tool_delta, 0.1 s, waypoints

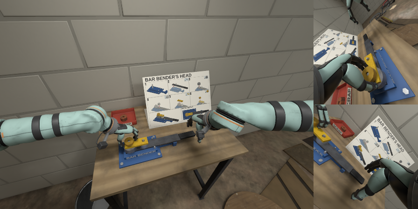R 157 394 324, 0 100 0, -26 0 97, 71, tips 13 -2 105, 18 81 106, 4 81 105. L -125 455 321, -1 100 -1, -84 -2 -54, 48, tips 14 -8 105, 18 -69 105, 3 -69 105. Base. Camera 548, 0 61 79, 100 0 0

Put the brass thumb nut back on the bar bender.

R500500500500500500499t500501500i500500500m500501500 L500499499501500426501t500500500i500500500m501500500 B501500500
